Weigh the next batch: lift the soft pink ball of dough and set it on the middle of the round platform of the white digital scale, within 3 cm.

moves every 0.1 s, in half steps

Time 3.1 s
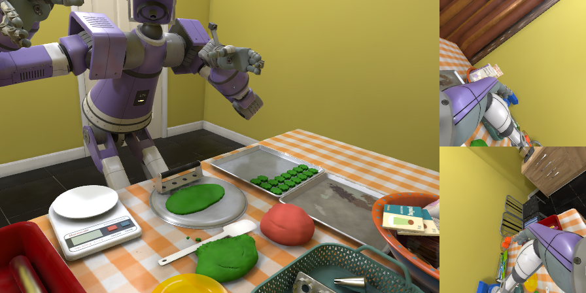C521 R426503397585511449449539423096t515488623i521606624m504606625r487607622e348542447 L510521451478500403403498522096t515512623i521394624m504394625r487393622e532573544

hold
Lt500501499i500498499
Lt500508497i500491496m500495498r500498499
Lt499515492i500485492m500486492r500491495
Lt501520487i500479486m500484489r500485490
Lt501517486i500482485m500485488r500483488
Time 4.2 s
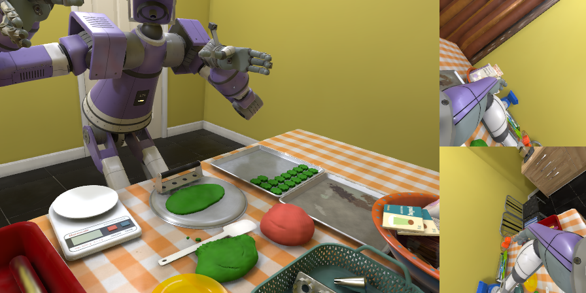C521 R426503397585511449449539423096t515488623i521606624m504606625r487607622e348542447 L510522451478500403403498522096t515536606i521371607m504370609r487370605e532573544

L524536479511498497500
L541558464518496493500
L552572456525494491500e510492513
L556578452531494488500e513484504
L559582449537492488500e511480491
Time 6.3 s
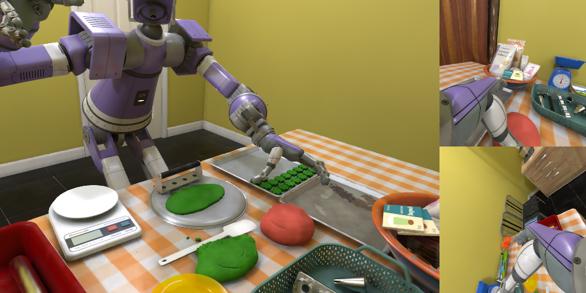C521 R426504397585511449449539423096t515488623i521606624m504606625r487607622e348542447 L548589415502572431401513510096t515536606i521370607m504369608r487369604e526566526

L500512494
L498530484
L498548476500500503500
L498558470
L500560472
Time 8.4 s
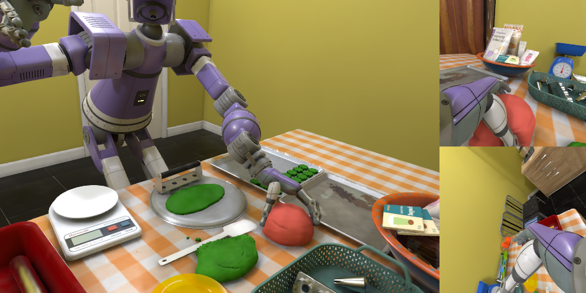C521 R426503397585511449449539423096t515488623i521606624m504606625r487607622e348542447 L547608405501572431401511509096t502508622i522389619m503388619r482390616e514567515

Li500508503m500509503r501510503
Lt498491501i500509503m500509502r501510503
Li500509503m500509503r501509503
Lt499488502i500508503m500509503r501509503
Lt500484502i499508502m500509502r501510502
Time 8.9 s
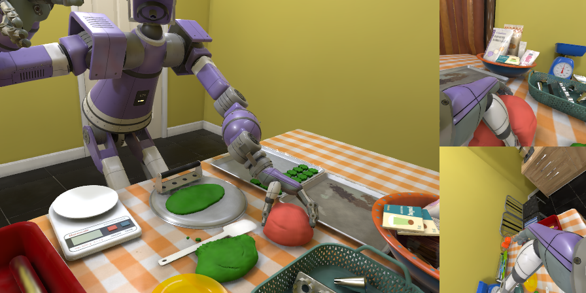C521 R426503397585511449449539423096t515488623i521606624m504606625r487607622e348542447 L548608405502572431401512509093t502507622i522400623m503396623r483397619e514567515

Lt501482502i499509502m500510502r501510502
Lt501482502i499510502m500510502r500510502
Lt501481501i499509502m500510501r500510502
Lt501480500i500508501m500510501r500510502
Lm500510501r501510502
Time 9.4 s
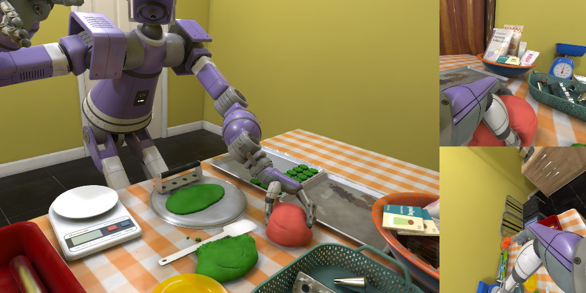C521 R426503397585511449449539423096t515488623i521606624m504606625r487607622e348542447 L548608405502572431401512509076t503498624i521408625m503404625r484403621e514567515

Lt501482500m501510501r501510501
Lt501483499m501510500r501511501
Lm500510500
Lm500510500r500510501
Lt501486500m500510500r500510501
Li499503500m500510500r501510501
Lm500510500r501510501
L497496500m500510499r501510501
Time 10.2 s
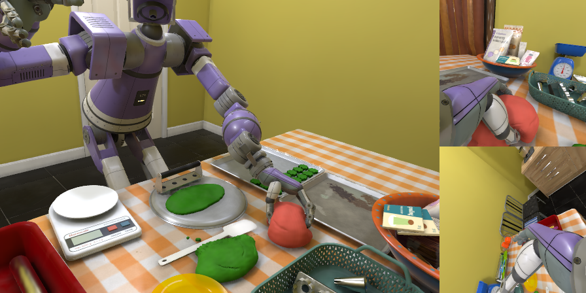C521 R426503397585511449449539423096t515488623i521606624m504606625r487607622e348542447 L548608405502572431401512509064t505491624i521411625m504413626r485409622e514567515

L497484500m500511499r500510500
L496466499r500511500
L496446499m501510499r501511500
L492430500m501510499r501510500
L486426503m501510498r501510500
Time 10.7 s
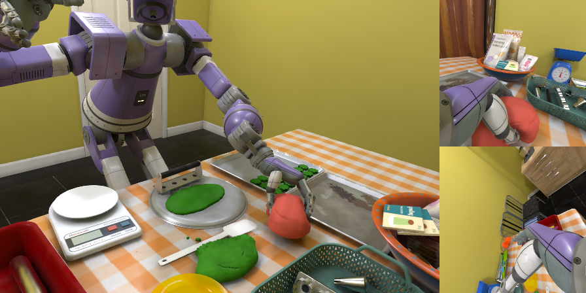C521 R426503397585511449449539423096t515488623i521606624m504606625r487607622e348542447 L547599405502572431401511509059t504490624i521413625m503419627r485417623e517565516

L479428502r501510500e517480503
L476434502m501507499r501510500e514480500
L479456502r502510499e507486499
L487478502r502511499e504492499
Lr502511499
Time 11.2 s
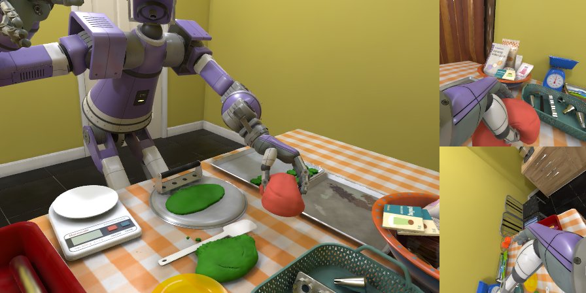C521 R426503397585511449449539423096t515488623i521606624m504606625r487607622e348542447 L542586405502572431401511509058t504490624i521413625m504422626r486422624e520562516

L500498500m500505499
Lr501511498
Lr501511498
Lr501511498
L487494502500502500500r501511498
L460486503501508499500r501511498
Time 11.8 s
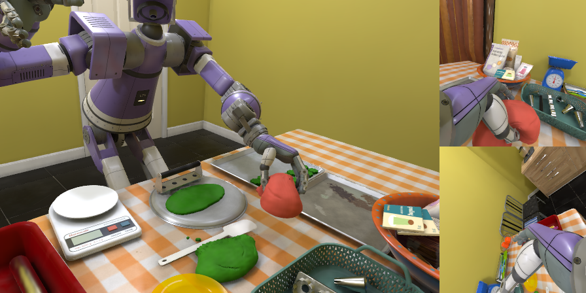C521 R427504396585511449449540423096t515488623i521606624m504606625r487607622e348542447 L541586405501572430401511510056t504490624i521413625m504424626r486428624e520562516

L429478503501516499500
L407476506501522499500r501511498
L397480508501526499500e501510507
L390486506503530500500e500508506
L391490505503532500500e499506501
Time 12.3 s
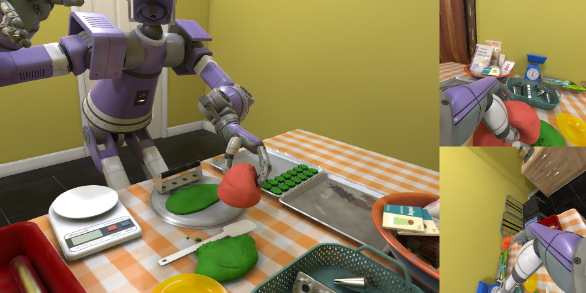C521 R427504397585511449449539423096t515488623i521606624m504606625r487607622e348542447 L516581407487573433406512531055t504489624i521413625m504425626r486431624e520565518

L388494505503536500500e494506500
L390496506501536499500e493506499
L388496505501536499500e491504494
L390498504503538500500e489502492
L390496504503538500500e487498487
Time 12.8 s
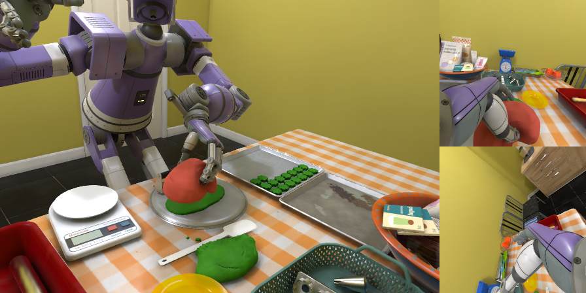C521 R426503396585511449449539423096t515488623i521606624m504606625r487607622e348542447 L487581408467574441421513560054t504489624i521413625m504425626r486432624e517566517

L391496505501536499500e484496485
L391498505501534499500e486488480
L387496504501536499500e493462470
L387496504503534500500e497440463
L388498505503532500500e488440460
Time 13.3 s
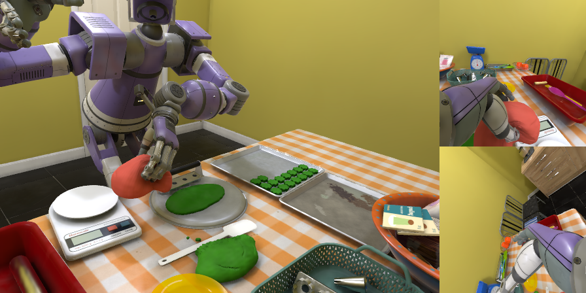C521 R426504396585511449449540423096t515488623i521606624m504606625r487607622e348542447 L458581409453575454442513580054t504488624i521413625m504425626r486432624e514560511

L391498505503530500500e473458462
L391504505501526499500e457482466
L395514504501520499500e447502471
L402532505500512500500e442518476
L428550505500506500500e445540490
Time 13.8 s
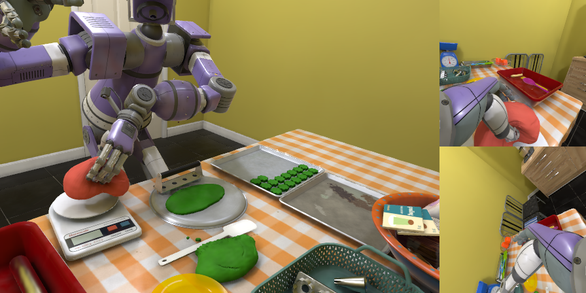C521 R426504396585511449449540423096t515488623i521606624m504606625r487607622e348542447 L433585411446576463457512589053t504488624i521413625m504426626r486432624e503557503

L451560505e453546502
L473554502e469536506
L486540503e482522504
L496524501e492512503
Lr501507498e496506501
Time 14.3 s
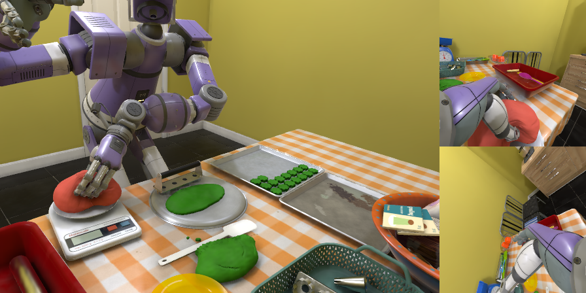C521 R426503397585511449449539423096t515488623i521606624m504606625r487607622e348542448 L425595411445576464458513590052t505487624i521413625m504426626r486433624e496564503

L500510500
hold
Lt495509499i500499500m500492500r502495499
Lt494512500r502494499
Lt494513499m500491500r501494499
Lt496513498m500493500r500492500
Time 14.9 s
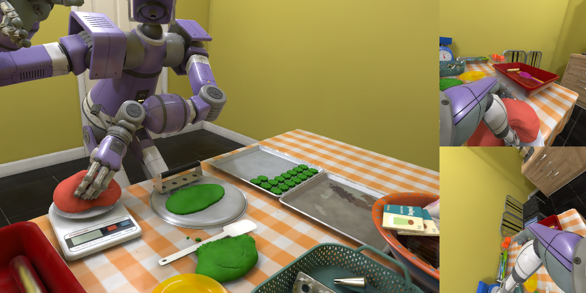C521 R426504397585511449449540423096t515488623i521606624m504606625r487607622e348542448 L425596411446576464458513590068t500498624i521412625m504418626r488427622e496565503

Lt497514496r500491500
L500504500t498511497r500491500
Lr499492499
Lr499494499
hold
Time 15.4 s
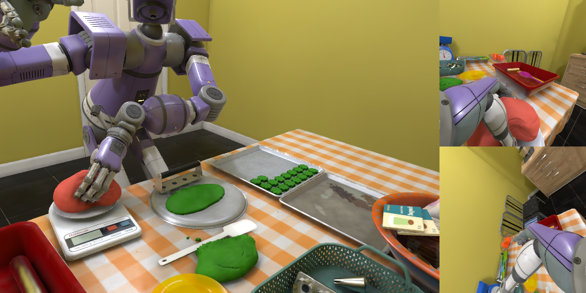C521 R426503397585511449449539423096t515488623i521606624m504606625r487607622e348542447 L425597411445576464458512590084t497512620i521412625m504413626r488416622e496565503

Lr500498500
hold
hold
L509482506
L518462510
L528440517e540472500
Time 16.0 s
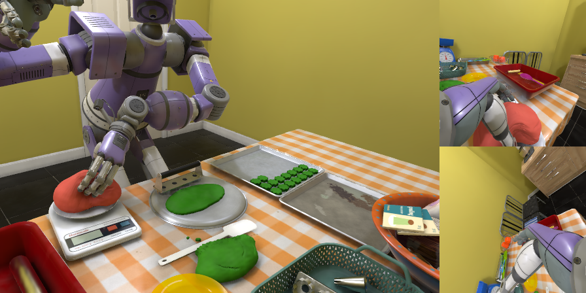C521 R426503397585511449449539423096t515488623i521606624m504606625r487607622e348542447 L428592413445576464458512590084t497512620i521412625m504413626r487413622e498564504

L531430520e544464501
L534422522500498500500e548452500
L533422521e548436500
L527436518e541440501
L523448514e533446501
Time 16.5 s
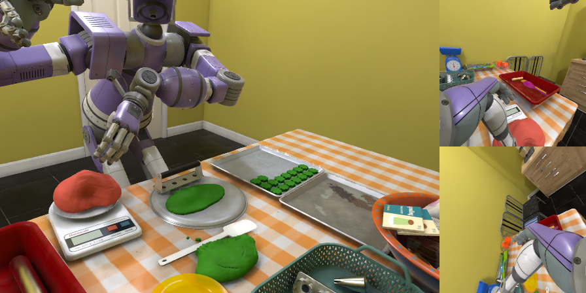C521 R426503397585511449449539423096t515488623i521606624m504606625r487607622e348542447 L436574418446576463457513589084t497512620i521412625m504413626r487413622e510551504

L514472508e521468501
hold
L500500500
hold
hold
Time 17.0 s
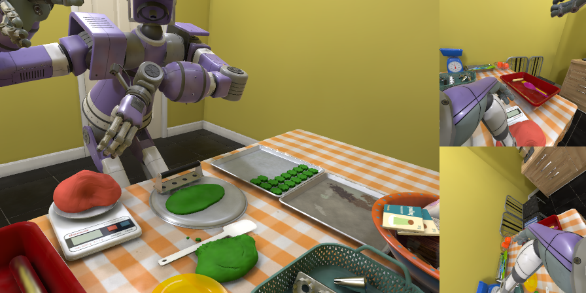C521 R426503397585511449449539423096t515488623i521606624m504606625r487607622e348542447 L437571418446576463457513589084t497512620i521412625m504413626r487413622e512547504

L500500500
hold
hold
hold
hold
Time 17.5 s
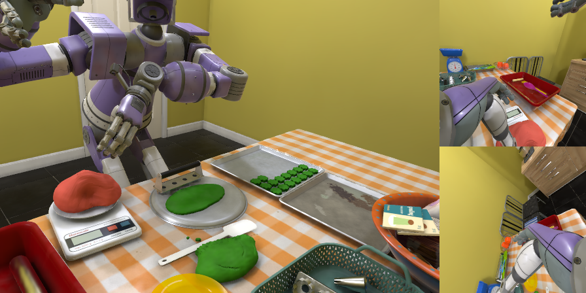C521 R426503397585511449449539423096t515488623i521606624m504606625r487607622e348543447 L437571418446576463457513589084t497512620i521412625m504413626r487413622e512547504

done
